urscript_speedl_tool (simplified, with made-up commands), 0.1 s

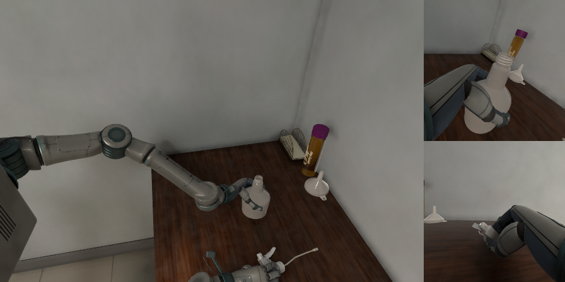R 167 828 415, 62 57 54, 77 -57 -28, 15, tips 14 31 122, 22 60 122, 4 63 123, -12 62 119, -28 60 108. L 169 789 653, 83 54 -17, -22 4 -97, 77, tips 16 0 123, 21 -92 122, 4 -94 124, -12 -94 121, -28 -89 104. Camera 868, 0 63 78, 100 1 0

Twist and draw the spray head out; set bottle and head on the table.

right: speedl(in_tool([0.000, 0.000, 0.000, 0.00, 0.00, 0.00]), a=5)
right: rq_move(203)
right: set_thumb([-0.002, -0.019, -0.006])
right: set_index([0.000, 0.029, 0.001])
right: set_middle([-0.001, 0.022, 0.002])
right: set_ring([0.002, 0.025, 0.000])
right: set_little([0.000, 0.030, 0.000])
left: speedl(in_tool([0.000, 0.000, 0.000, 0.00, 0.00, 0.00]), a=5)
left: rq_move(32)
left: set_thumb([-0.004, 0.026, 0.001])
left: set_index([0.000, -0.028, -0.001])
left: set_middle([0.006, -0.025, 0.000])
left: set_ring([-0.002, -0.023, 0.000])
left: set_little([0.000, -0.022, -0.011])
